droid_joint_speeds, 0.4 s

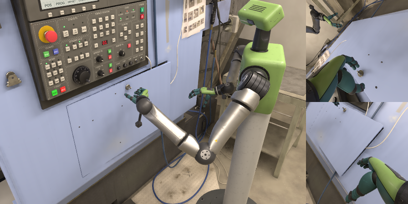R joints 41 69 -107 136 -48 -69 108, 358 -203 199, 51 9 -85, 84 15 52, 96, tips 15 -12 123, 21 105 124, 4 107 125, -13 107 122, -28 104 102. L joints 26 37 -7 98 -84 60 27, 631 229 425, 92 -38 0, 36 86 36, 52, tips 15 -13 125, 24 -80 125, 7 -81 126, -10 -41 66, -21 -39 60. Camera 99 1254 1069, 32 -80 -51, -93 -36 -1

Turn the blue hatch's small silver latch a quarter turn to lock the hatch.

[0.00, 0.00, 0.00, 0.00, 0.00, 0.00, 0.00, 0.00, 0.000, 0.000, 0.000, 0.000, 0.000, 0.000, 0.000, 0.000, 0.000, 0.000, 0.000, 0.000, 0.000, 0.000, 0.000, 0.23, 0.19, -0.46, 0.40, -0.93, 0.04, 0.05, 0.46, 0.000, 0.000, 0.000, 0.000, 0.000, 0.000, 0.000, 0.000, 0.000, 0.000, 0.000, 0.000, 0.000, 0.000, 0.000]
